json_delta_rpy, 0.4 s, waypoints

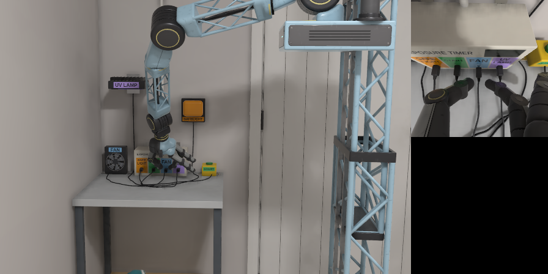R 646 -486 62, 2 -58 -81, -100 -2 -1, 23, tips 0 -24 175, 30 122 160, 0 22 178, -30 125 157. Base. Camera 246 1682 534, 10 -98 -15, -99 -10 0

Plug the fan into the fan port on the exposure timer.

{"arm": {"position": {"x": -0.2, "y": -8.6, "z": -21.0}, "rotation": {"roll": 0.7, "pitch": -0.1, "yaw": 0.1}, "grip": 0.14, "thumb": {"thumb_x": 0.0, "thumb_y": -0.2, "thumb_z": -0.1}, "index": {"index_x": 0.0, "index_y": 3.5, "index_z": -3.3}, "middle": {"middle_x": 0.0, "middle_y": -0.2, "middle_z": 0.0}, "ring": {"ring_x": 0.0, "ring_y": -0.1, "ring_z": 0.1}}, "base": {"forward": 0.0, "left": 0.0, "turn_left": -0.1}}
